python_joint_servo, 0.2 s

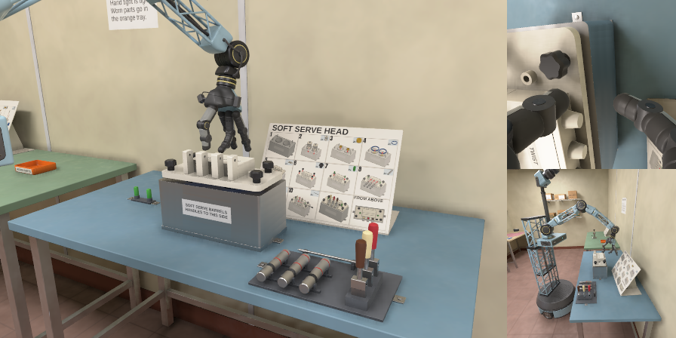R joints -23 58 -25 75 22 71 -13, 773 121 223, -33 -4 -94, 93 13 -33, 43, tips 0 -34 176, 30 125 157, 0 32 178, -30 124 157. Torso joints 607. Base. Camera 6 -876 486, 66 71 -26, 73 -69 -3
arm.servo_j([-0.410, 1.014, -0.429, 1.315, 0.380, 1.237, -0.225])
arm.gripper.move(0.043)
arm.move_thumb(0.000, -0.034, 0.176)
arm.move_index(0.030, 0.125, 0.157)
arm.move_middle(0.000, 0.032, 0.178)
arm.move_ring(-0.030, 0.124, 0.157)
torso.move(0.607)
base.move(0.000, 0.000, 0.000)

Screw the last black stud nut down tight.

arm.servo_j([-0.457, 0.884, -0.400, 1.507, 0.303, 1.017, -0.436])
arm.gripper.move(0.035)
arm.move_thumb(0.000, -0.033, 0.176)
arm.move_index(0.030, 0.124, 0.157)
arm.move_middle(0.000, 0.030, 0.178)
arm.move_ring(-0.030, 0.125, 0.157)
base.move(0.000, 0.000, -0.001)
